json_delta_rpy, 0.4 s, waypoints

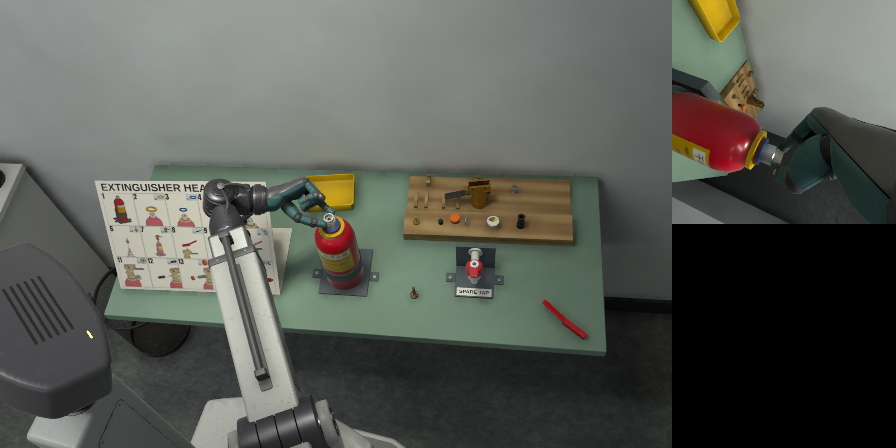R 538 88 261, -24 -87 -43, 96 -27 1, 3, tips 15 31 122, 15 65 123, 7 33 70, -8 29 65, -17 31 57. Base. Camera -228 -378 1557, 48 28 -83, 29 -95 -15

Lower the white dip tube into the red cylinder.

{"arm": {"position": {"x": -0.1, "y": 0.0, "z": 0.1}, "grip": 0.10, "thumb": {"thumb_x": 0.0, "thumb_y": -5.4, "thumb_z": -1.0}, "index": {"index_x": -1.1, "index_y": 5.5, "index_z": 0.1}, "middle": {"middle_x": 0.0, "middle_y": -0.4, "middle_z": 0.4}, "ring": {"ring_x": 0.1, "ring_y": 0.0, "ring_z": 0.7}, "little": {"little_x": 0.8, "little_y": -0.8, "little_z": 0.8}}, "base": {"forward": 0.1, "left": 0.0, "turn_left": 0.0}}
